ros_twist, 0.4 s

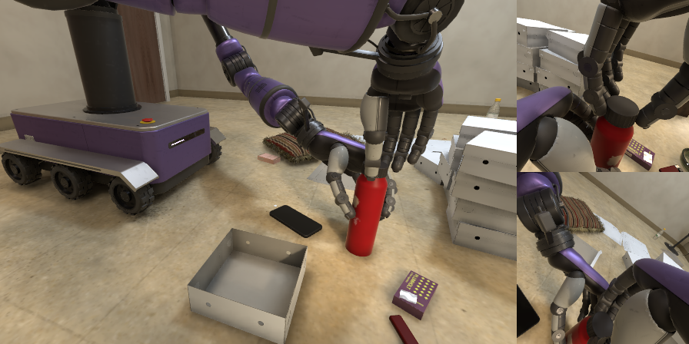R 961 -157 244, 0 1 -100, 19 98 1, 44, tips 23 47 217, 37 117 220, 6 117 219, -22 109 213, -49 113 191. L 965 -155 123, 31 -68 -67, -91 -42 1, 59, tips 27 -39 217, 37 -123 220, 7 -125 220, -21 -117 213, -48 -120 191. Camera 905 -770 466, -32 86 -40, 94 35 1

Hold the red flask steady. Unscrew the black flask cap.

right_twist: {linear: {x: -0.005, y: 0.002, z: -0.001}, angular: {x: 0.01, y: 0.00, z: 0.00}}
right_gripper: {position: 0.029}
right_thumb: {thumb_x: -0.002, thumb_y: 0.000, thumb_z: 0.000}
right_index: {index_x: 0.000, index_y: 0.000, index_z: 0.000}
right_middle: {middle_x: 0.000, middle_y: 0.000, middle_z: 0.000}
right_ring: {ring_x: 0.000, ring_y: 0.000, ring_z: 0.000}
right_little: {little_x: 0.000, little_y: 0.000, little_z: 0.000}
left_twist: {linear: {x: 0.000, y: 0.000, z: 0.000}, angular: {x: 0.00, y: 0.00, z: 0.00}}
left_gripper: {position: 0.044}
left_thumb: {thumb_x: 0.000, thumb_y: 0.000, thumb_z: 0.000}
left_index: {index_x: 0.000, index_y: 0.000, index_z: 0.000}
left_middle: {middle_x: 0.000, middle_y: 0.000, middle_z: 0.000}
left_ring: {ring_x: 0.000, ring_y: 0.014, ring_z: -0.005}
left_little: {little_x: 0.000, little_y: 0.000, little_z: 0.000}
